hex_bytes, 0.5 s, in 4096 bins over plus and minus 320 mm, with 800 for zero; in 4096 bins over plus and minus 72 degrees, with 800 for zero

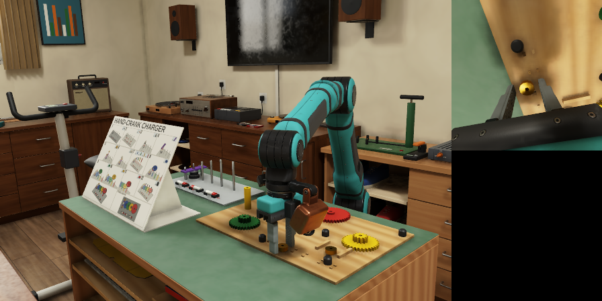R 112 422 890, 0 100 0, 79 0 61, 42. Camera 446, -1 22 98, 100 4 0

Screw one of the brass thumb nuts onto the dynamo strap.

8018017FE800800800FF6
